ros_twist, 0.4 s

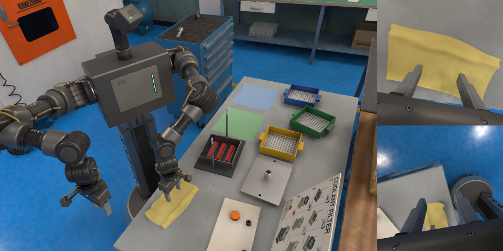R 500 -330 243, 0 1 -100, -89 -45 0, 51. L 461 -49 63, 0 0 -100, 45 -89 0, 64. Base. Camera 1153 -276 1041, -69 34 -64, 51 86 -9

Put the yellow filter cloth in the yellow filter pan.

right_twist: {linear: {x: 0.000, y: 0.000, z: 0.000}, angular: {x: 0.00, y: 0.00, z: 0.00}}
right_gripper: {position: 0.051}
left_twist: {linear: {x: -0.017, y: -0.023, z: -0.069}, angular: {x: 0.00, y: 0.00, z: 0.00}}
left_gripper: {position: 0.064}
cmd_vel: {linear: {x: 0.000, y: 0.000}, angular: {z: 0.000}}
